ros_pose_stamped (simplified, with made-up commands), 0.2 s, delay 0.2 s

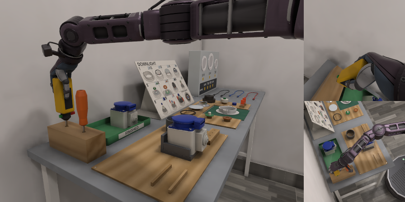R 696 -335 170, 0 -3 -100, 92 -38 1, 38, tips 13 14 104, 17 63 105, 3 65 105, -11 65 103, -23 60 92. Base. Camera 268 138 283, 28 -93 -23, -96 -29 0
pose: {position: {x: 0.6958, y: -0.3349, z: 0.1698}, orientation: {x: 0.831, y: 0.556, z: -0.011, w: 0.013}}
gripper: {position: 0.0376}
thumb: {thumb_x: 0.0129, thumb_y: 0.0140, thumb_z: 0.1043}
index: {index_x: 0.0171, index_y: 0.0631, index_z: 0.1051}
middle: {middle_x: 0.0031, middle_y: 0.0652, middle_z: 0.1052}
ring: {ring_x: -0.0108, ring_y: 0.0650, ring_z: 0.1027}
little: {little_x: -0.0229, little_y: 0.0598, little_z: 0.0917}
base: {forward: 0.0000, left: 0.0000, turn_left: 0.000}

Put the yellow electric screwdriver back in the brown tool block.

pose: {position: {x: 0.6958, y: -0.3345, z: 0.1708}, orientation: {x: 0.831, y: 0.556, z: -0.011, w: 0.013}}
gripper: {position: 0.0429}
thumb: {thumb_x: 0.0131, thumb_y: 0.0103, thumb_z: 0.1043}
index: {index_x: 0.0171, index_y: 0.0665, index_z: 0.1051}
middle: {middle_x: 0.0031, middle_y: 0.0684, middle_z: 0.1052}
ring: {ring_x: -0.0109, ring_y: 0.0686, ring_z: 0.1024}
little: {little_x: -0.0229, little_y: 0.0633, little_z: 0.0918}
base: {forward: -0.0001, left: 0.0000, turn_left: 0.000}
